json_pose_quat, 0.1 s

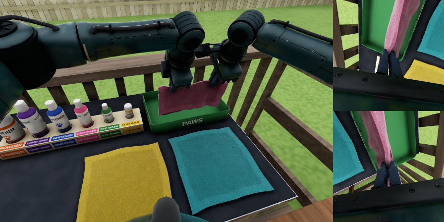R 590 -160 187, 40 9 -91, 88 22 41, 6. L 556 -21 188, 39 11 -91, -89 -22 -40, 4. Base. Head 0 42. Camera 113 0 482, 74 0 -67, 0 -100 0
{"right": {"position": [0.590, -0.160, 0.187], "rotation": [0.134, 0.603, 0.769, 0.164], "gripper": 0.006}, "left": {"position": [0.556, -0.021, 0.188], "rotation": [0.165, -0.773, 0.600, -0.125], "gripper": 0.004}, "base": [0.000, 0.000, 0.000], "head": [-0.001, 0.731]}

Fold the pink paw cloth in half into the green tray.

{"right": {"position": [0.622, -0.155, 0.186], "rotation": [0.151, 0.595, 0.767, 0.187], "gripper": 0.004}, "left": {"position": [0.588, -0.016, 0.186], "rotation": [0.187, -0.770, 0.593, -0.143]}, "head": [-0.004, 0.733]}
